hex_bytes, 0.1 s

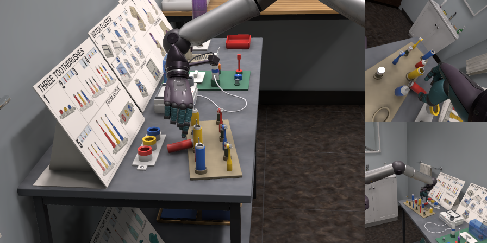R -32 651 1449, -12 99 -1, 13 0 -99, 22, tips 15 21 124, 15 72 125, 7 44 74, -10 41 66, -21 39 59. Base. Camera 718, -2 40 92, 100 5 0

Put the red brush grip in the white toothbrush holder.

8057FC872800800800D727FF8208008017E0800800800800800800800800800800800800800
